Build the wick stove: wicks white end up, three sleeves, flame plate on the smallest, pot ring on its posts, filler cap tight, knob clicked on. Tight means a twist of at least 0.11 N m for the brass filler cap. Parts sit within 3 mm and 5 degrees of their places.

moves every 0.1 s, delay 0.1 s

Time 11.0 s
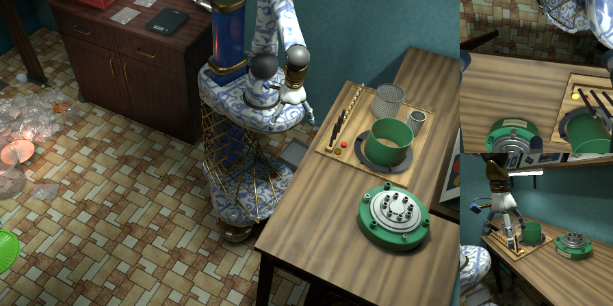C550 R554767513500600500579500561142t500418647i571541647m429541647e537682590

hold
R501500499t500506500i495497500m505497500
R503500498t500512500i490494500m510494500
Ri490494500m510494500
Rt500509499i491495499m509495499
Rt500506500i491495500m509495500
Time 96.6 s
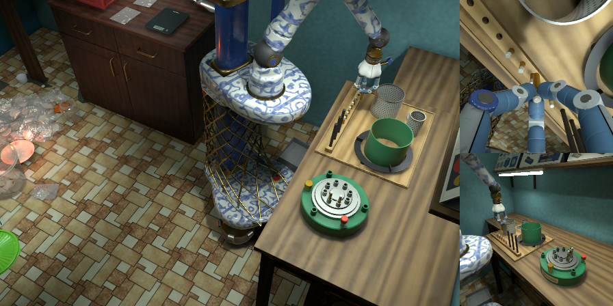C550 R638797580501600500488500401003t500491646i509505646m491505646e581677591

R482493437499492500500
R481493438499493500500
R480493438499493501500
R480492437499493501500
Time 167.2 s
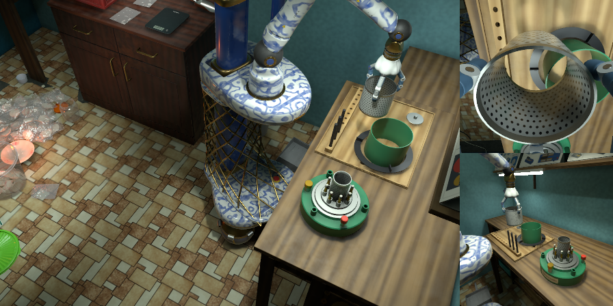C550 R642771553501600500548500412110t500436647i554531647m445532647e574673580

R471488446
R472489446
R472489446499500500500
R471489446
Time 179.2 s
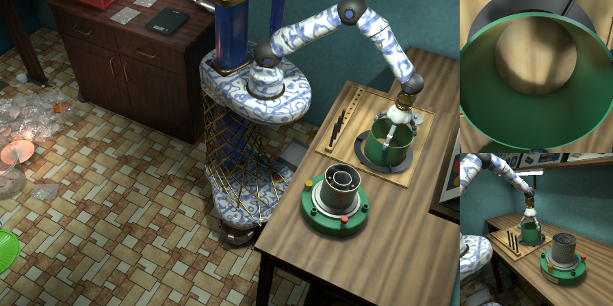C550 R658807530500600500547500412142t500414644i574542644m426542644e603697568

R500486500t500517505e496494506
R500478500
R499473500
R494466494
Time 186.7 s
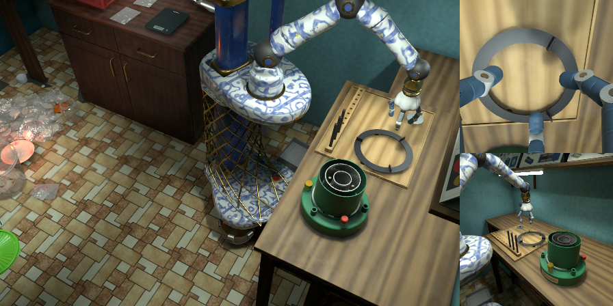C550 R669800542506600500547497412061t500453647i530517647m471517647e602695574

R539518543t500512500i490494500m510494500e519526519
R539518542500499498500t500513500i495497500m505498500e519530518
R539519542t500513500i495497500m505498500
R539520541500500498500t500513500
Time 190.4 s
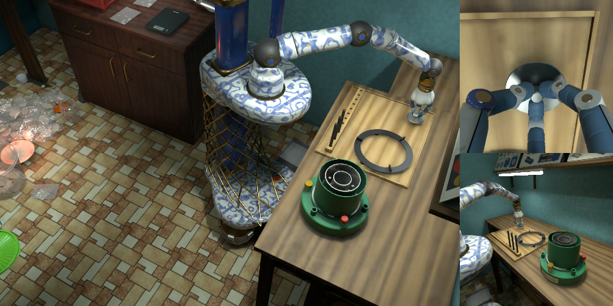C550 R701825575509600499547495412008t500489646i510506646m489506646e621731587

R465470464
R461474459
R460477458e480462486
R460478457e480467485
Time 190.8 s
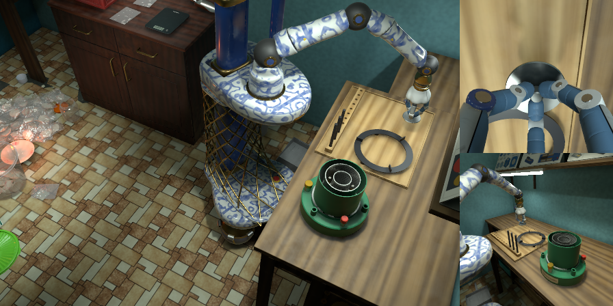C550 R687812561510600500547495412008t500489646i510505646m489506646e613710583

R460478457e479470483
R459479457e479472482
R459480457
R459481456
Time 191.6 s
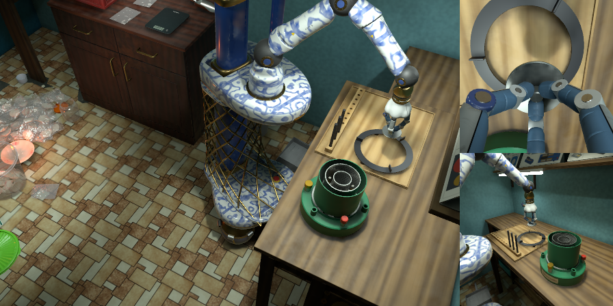C550 R653796525510600500547495412007t500489646i510505646m489506646e594687567

R459481457
R459479458
R460478458
R461477458e484494487
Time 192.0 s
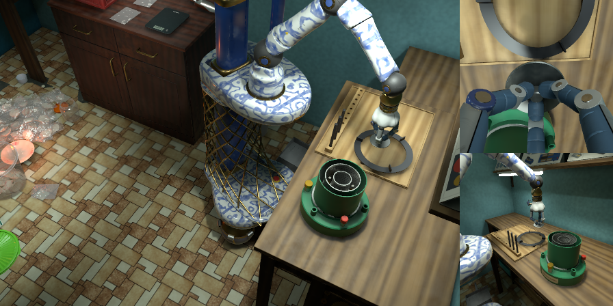C550 R636788507509600500547495412007t500489646i510505646m489506646e585682560

R460477458e485496487
R460479458e486498485
R459482457
R459487456
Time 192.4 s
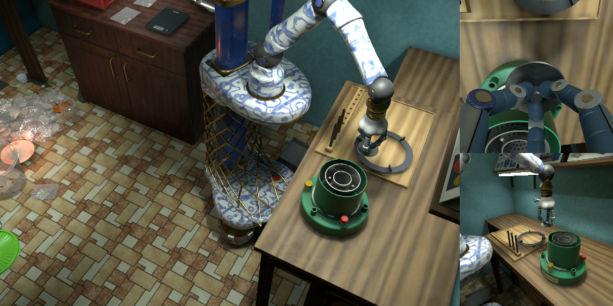C550 R617777486509600500547495412007t500489646i510505646m489506646e577680551

R459492457499500500500
R462498461
R468503467
R479509477
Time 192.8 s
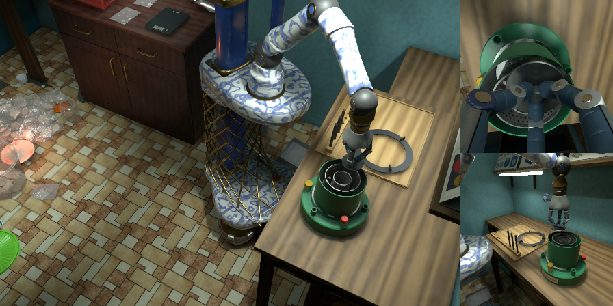C550 R602775471510600500547495412007t500489646i510505646m489506646e573682543

R489512487
R495508495
hold
R500500501
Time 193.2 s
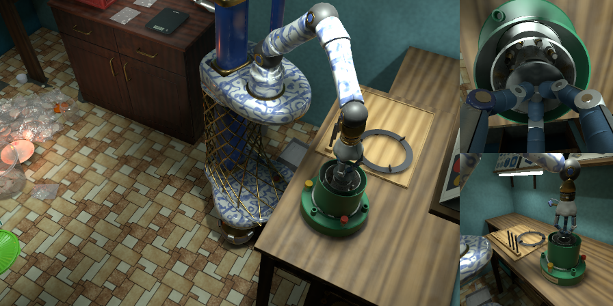C550 R596779464509600500547495412007t500489646i510505646m489506646e573685538

hold
hold
hold
R501507500499500502500
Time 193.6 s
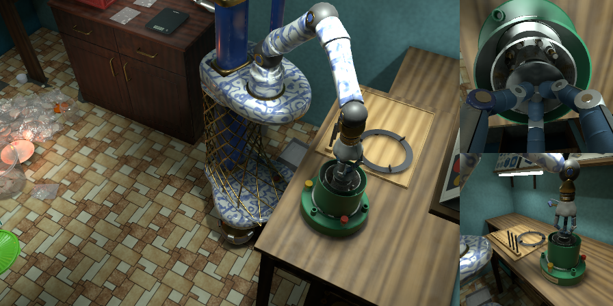C550 R596779464509600499547495412007t500489646i510505646m489506646e573685538

R501513501499500503500
R501513501499500503500
R500509500
R500507500
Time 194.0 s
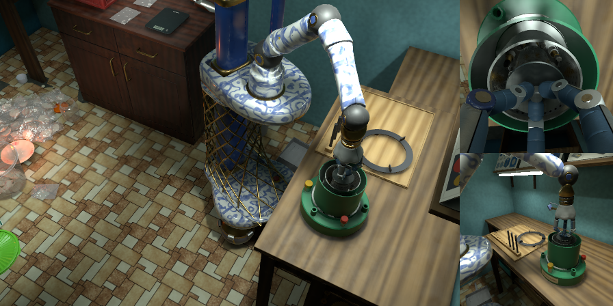C550 R596783464506600498547496412007t500489646i510505646m489506646e575687538

R500506500
hold
hold
R500500500
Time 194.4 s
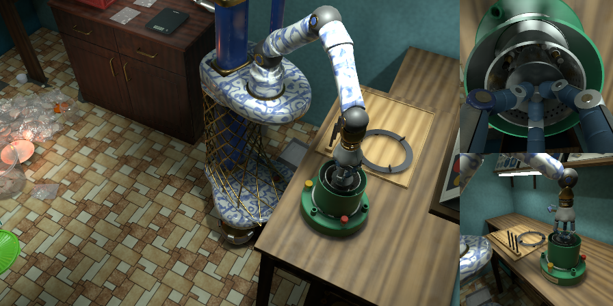C550 R596785464506600498547495412007t500489646i510505646m489506646e575687537

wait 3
Rt500508496i489494494m510493494
Rt500501500i499500500m501500500
Rt500499500i501500500m499500500
Rt500498500i501501500m499501500
Rt500498499i501501499m499501499
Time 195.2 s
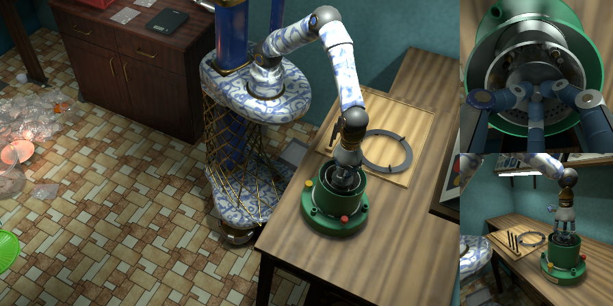C550 R596785464506600498547495412011t500487646i512506647m487507647e575687537

Rt500498499i502501499m498501499
Rt500498500
hold
R500496500t500495501i504503501m497502501
R500488500t500494501
R501480508500501500500t500496501i503502501m499501501
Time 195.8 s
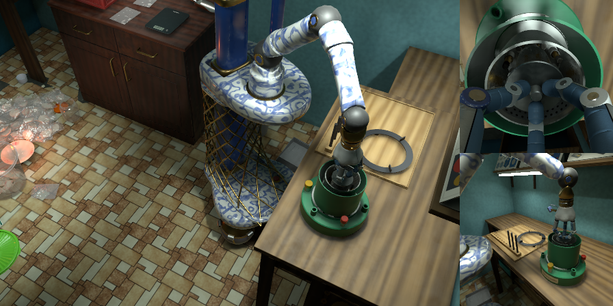C550 R596784464506600498547495412019t500483646i515508646m484509646e575687537

R504476522500503500500
R507479538501505500500
R510487550501507501500e495478538
R512496556501508501500e495480540
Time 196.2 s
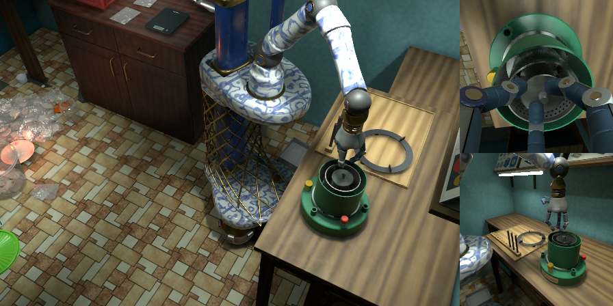C550 R598776476506600498542495410022t500480647i517510647m484509647e572681546

R513503558502509501500e492483537
R513506559502509502500m499500500e489486532
R512507558502509502500
R512507559501509501500
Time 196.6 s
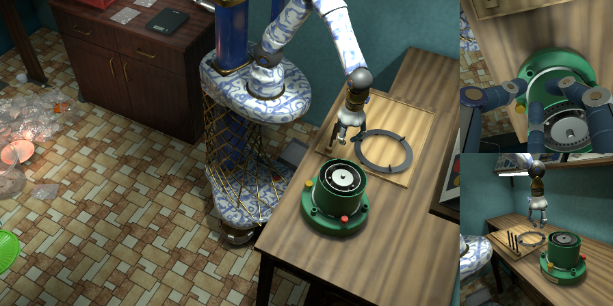C550 R603777500504600498530497405023t500480647i517510647m483509647e569673562

R512506559501509501500
R513506558502509501500
R513507558502509501500
R512509558502509502500
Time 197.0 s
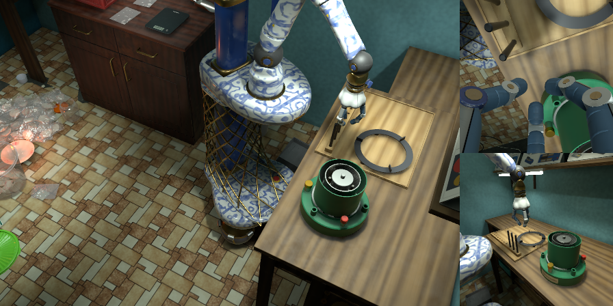C550 R609780528502600499516498401023t500480647i517510647m483509647e560668574

R512510558501509501500
R511513553501508501500
R509517544502507501500
R507519531502505500500
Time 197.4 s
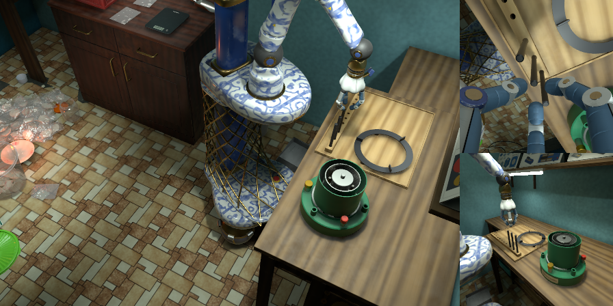C550 R613785548500600499505499400023t500480647i517510647m483509647e559667578

R504518518501502500500
R501513508
R500506502
hold
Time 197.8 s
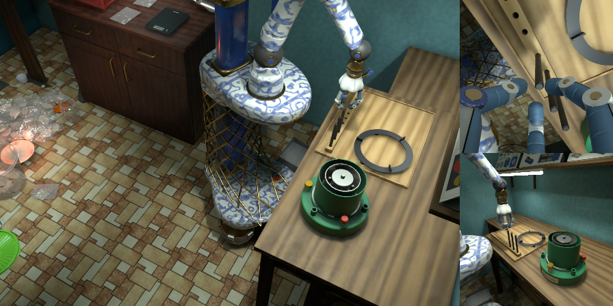C550 R614791555500600500502500400023t500480647i517510647m483509647e565669580

hold
hold
R500507498
R500513496
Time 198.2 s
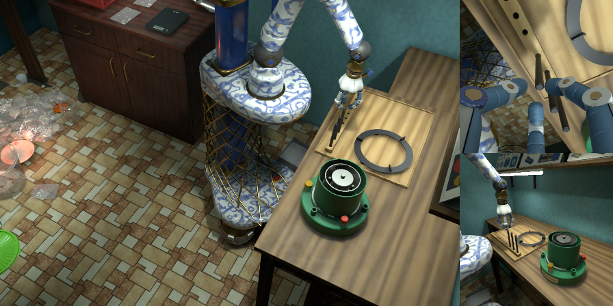C550 R614792555500600500502500400023t500480647i517510647m483509647e564669580

R501516496
R500514499t500503500i497498500m503499500
R500510500t500506500i495497500m505498500
R500506500
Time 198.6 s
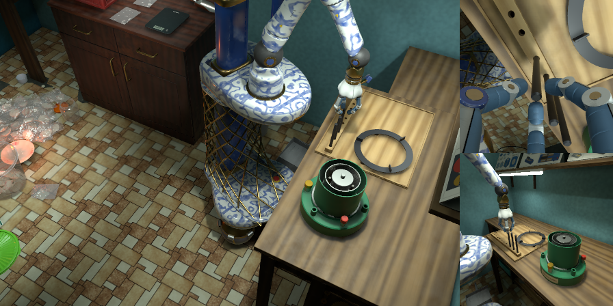C550 R614798554500600500502500400021t500481647i516509647m484509647e570671579

Rt500506500i495497500m505497500
Rt500506500i495497500m505497500
Rt500506500i495497500m505497500
Rt500502499i498499499m502499499
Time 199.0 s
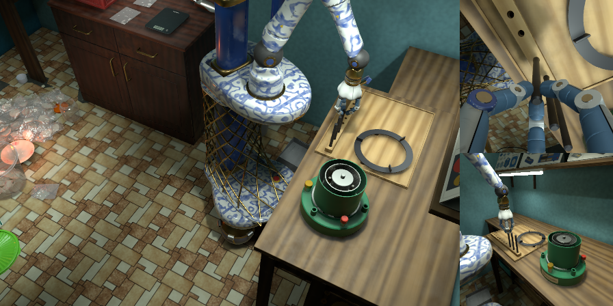C550 R614799554500600500502500400009t500488647i511506648m488507647e571672579

Rt500508495i489494493m511494493
Rt500515491i480489486m519489486
Rt500519488i476486481m524486482
hold
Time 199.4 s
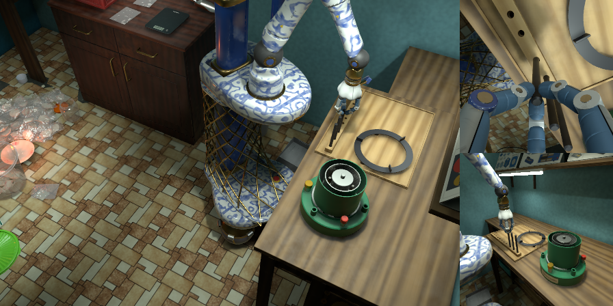C550 R614799554500600500502500400006t500490646i509505646m490506646e571672579

R500499500i477487483
R500494500
R500488500
R499484500
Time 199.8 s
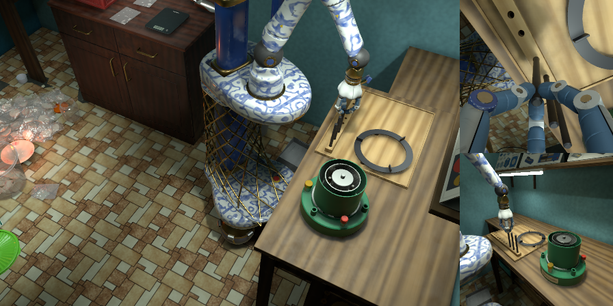C550 R614797554500600500502500400005t500490646i509506646m490506646e571671579

R500482498
R502476487
R505470474
R508473459
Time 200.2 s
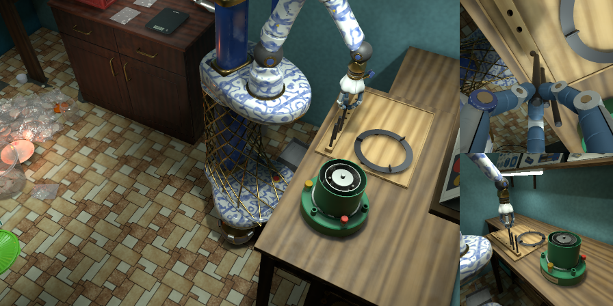C550 R615788551500600500502500400005t500490646i508506646m489505646e564669579

R509481449
R509486443e522509489
R508488442t500517490i479485484m524488483
R507489442
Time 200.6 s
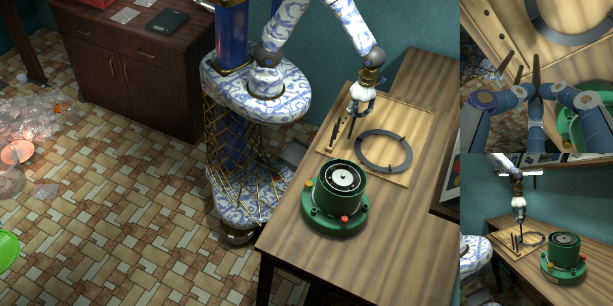C550 R619780529500600501502501400005t500490646i508506646m489505646e568670575

R505489441
R504489441
R503489442
R505489442
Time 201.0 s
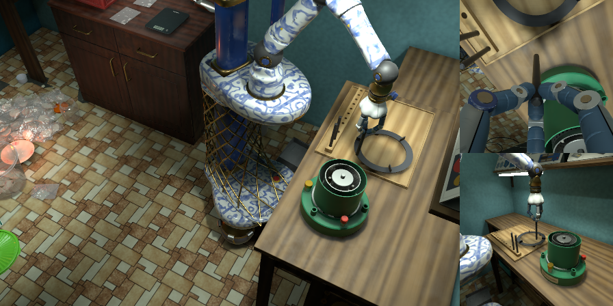C550 R621775504500600501502501400005t500490646i509506646m490505646e578676565

R507489442
R507490442
R505491442
R499493442
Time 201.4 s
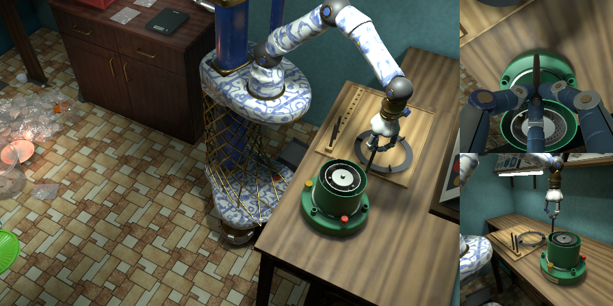C550 R624771479499600501502501400005t500490646i509506646m490505646e585686550

R492496443
R488503451i479485484m525489483
R487510461
R491514476
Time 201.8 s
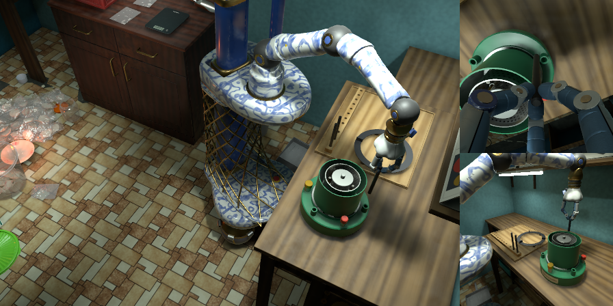C550 R620772455499600501502501400005t500490646i509506646m490506646e586704528

R496515488
R499510497
R500503500
hold
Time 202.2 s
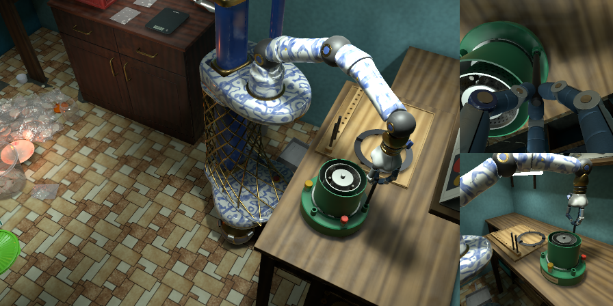C550 R619776452500600500502500400005t500490646i509506646m490506646e585706526

hold
hold
R501505501498500501500
R502510502
R501512502499500501500
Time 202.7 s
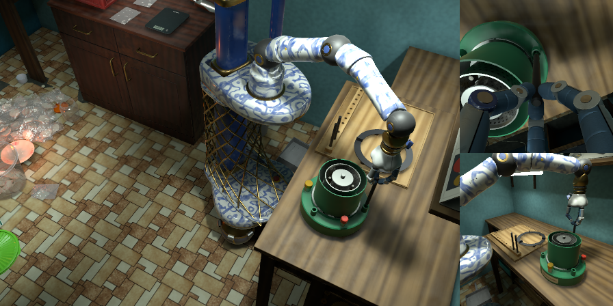C550 R619777452499600499502499400005t500490646i509506646m490506646e586706527

R500513501
R500513500
R501513500
R500512500
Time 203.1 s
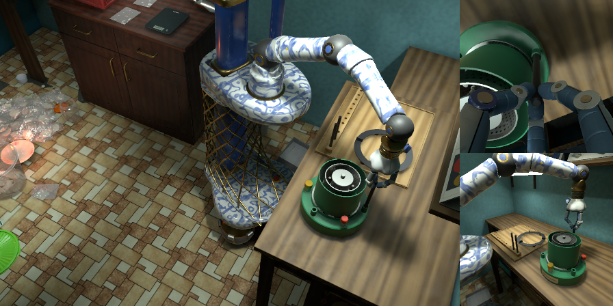C550 R619782453499600498502498400005t500490646i509506646m490506646e587707527

R500511500t499517490i480484484
hold
R500502500
hold
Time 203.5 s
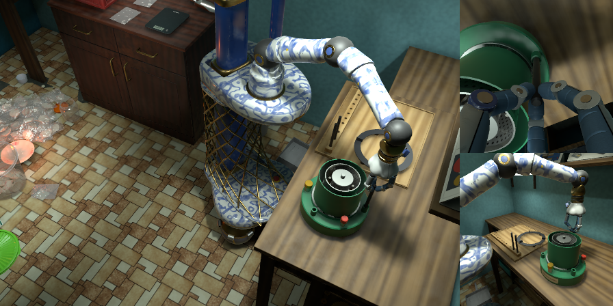C550 R619787453498600498502498400005t500490646i509506646m490506646e588708527

hold
Rt500509495i489492493m514494492
Rt500499500i499500500m501500500
Ri501500500m499500500
Rt500499500i501501500m499501500
Rt500499499i502501499m499501499
Rt500498499i502501499m498501499
Rt500498500m498501500
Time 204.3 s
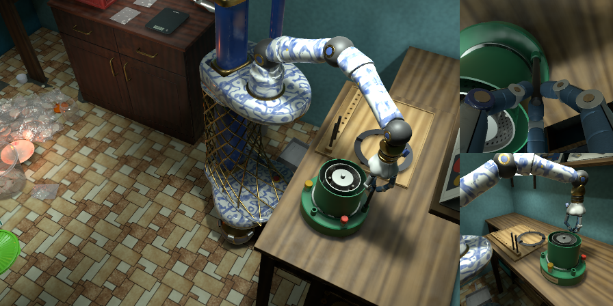C550 R619787453499600498502498400011t500487646i511507646m488507646e588708527

hold
R500494500t500495501i504502501m497502501
R500483500m497502500
R499474508500501500500i504502501
R497472522t500498500
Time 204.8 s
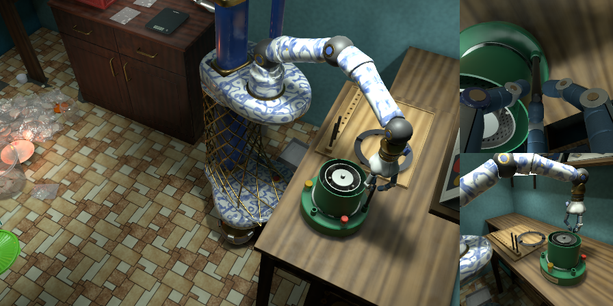C550 R620784453499600498502498400018t500483646i514509646m485508647e587707527

R495478538500502500500e499463536
R494487551500504500500
R494496557501505500500
R493503559501505500500
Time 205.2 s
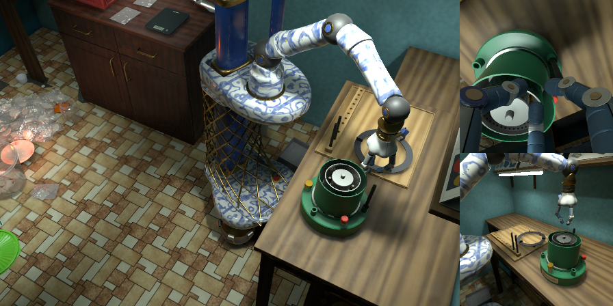C550 R618775467499600497499497400022t500481646i517510647m483509646e586692541

R493507559501505500500
R493507560502504501500
R493507560502504501500
R493507559501505500500
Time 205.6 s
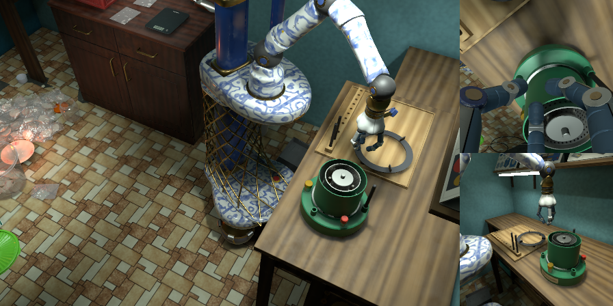C550 R615777492500600498492498400022t500481646i517510647m483509646e580679558

R493506559501505500500
R493507560502505500500
R493509559502504501500
R493511558501504501500
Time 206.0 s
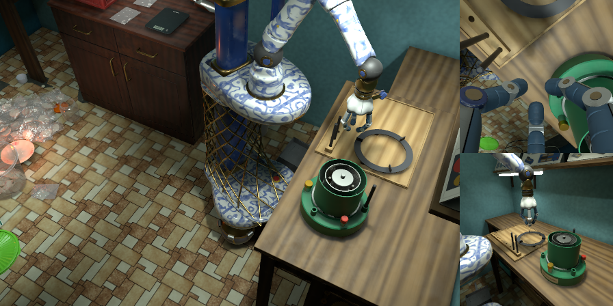C550 R612780517501600499485499401022t500481646i517510647m483509646e569671571

R494514553501504500500
R495517545501504500500
R497518532
R499518518501501500500
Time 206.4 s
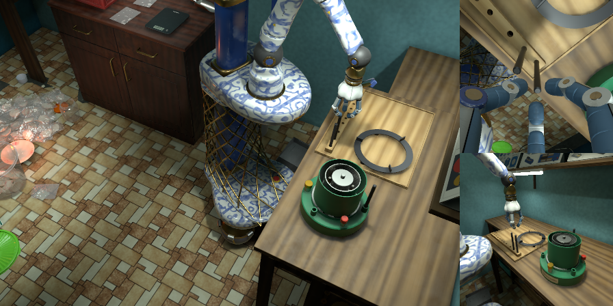C550 R609786540500600499479499402022t500481647i517510647m483509646e561668577

R499513507
R499506502
hold
hold
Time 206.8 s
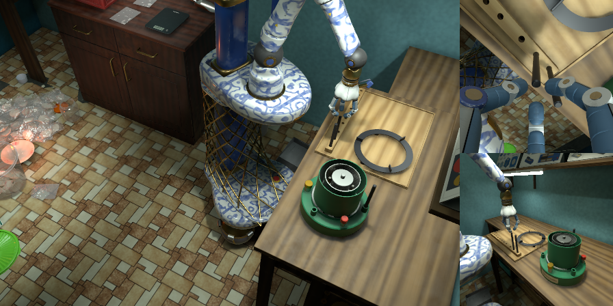C550 R608791545500600500478500402022t500481647i517510647m483509646e564669578

hold
R501507499
R501514500
R501516500e517506502
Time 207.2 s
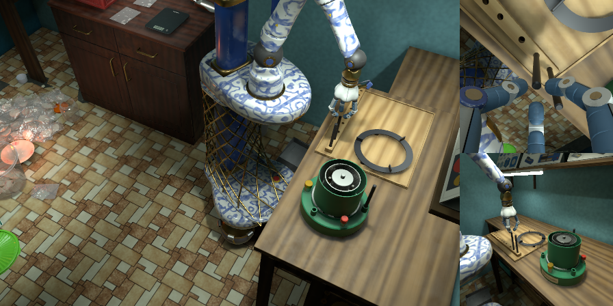C550 R609793544500600500478500402022t500481646i517510647m483509646e565669577

R500514500t500503500i497498500m502499500e514506501
R500510500t500505500i495497500m504498500
R500506500
R500503500t500505500i495497500m504498500
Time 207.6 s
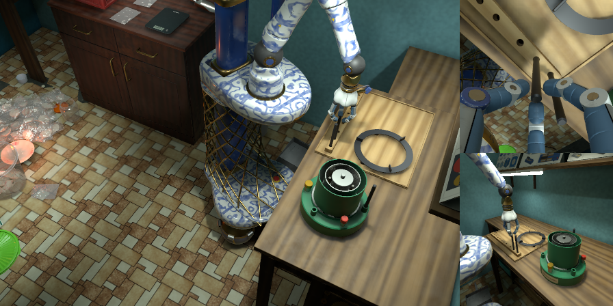C550 R609799544500600500478500402016t500484647i514508647m485508646e571671577

Rt500505500i495497500m504498500
Rt500505500i495497500m504498500
Rt500503500i497498499m504498500
Rt500506496i491494494m508495495
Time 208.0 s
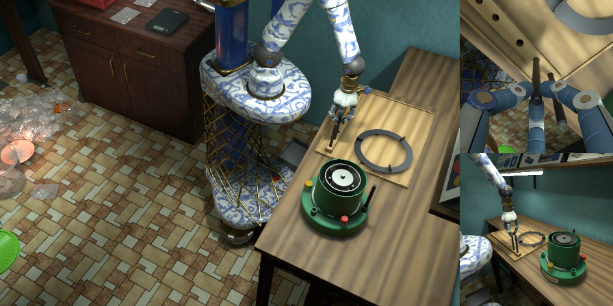C550 R609799544500600500478500402009t500488647i510506648m488507647e571672577

Rt500513492i482489487m517490488
Rt500519488i476486481m523486482
Ri477487483m522488484
R500498500
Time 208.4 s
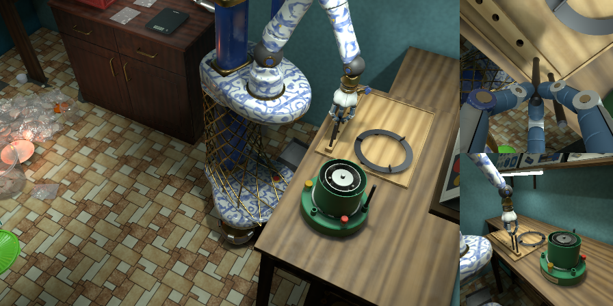C550 R609799544500600500478500402005t500489646i509505646m490505646e571672577

R500494500
R500489500
R499484500
R500481497500501500500
